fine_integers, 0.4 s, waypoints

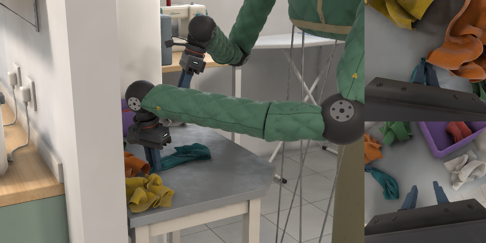R 489 -232 156, 33 -8 -94, -25 -97 0, 40. L 680 -1 17, -18 -9 -98, 48 -88 0, 7. Base. Camera 1179 1256 560, -40 -87 -30, -90 43 -2
48883,-23164,15595,30299,-3923,5274,3981,68034,-81,1692,29843,7604,-3058,729,0,0,0

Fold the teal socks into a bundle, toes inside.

47942,-23850,15052,30278,-3922,5384,3981,67284,-399,4152,30505,6901,-1151,795,0,-2,-2
